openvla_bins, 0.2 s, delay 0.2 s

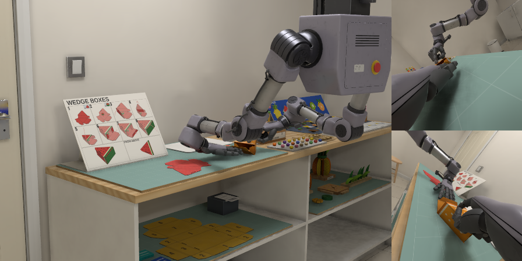R 294 71 2347, -38 92 7, -90 -36 -26, 0, tips 33 78 95, 27 114 120, 5 40 64, -11 37 59, -27 36 54. L 121 157 2221, 30 89 35, -78 44 -45, 32, tips 56 -104 74, 30 -143 97, 5 -158 96, -21 -149 92, -44 -122 85. Base. Camera 1297, 0 -99 -17

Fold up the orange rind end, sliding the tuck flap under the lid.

126 121 127 128 128 128 0 128 128 128 128 127 128 128 128 128 128 128 128 128 128 128 123 104 127 128 128 128 82 128 128 128 128 128 128 128 130 131 128 129 129 128 128 128 128 128 128
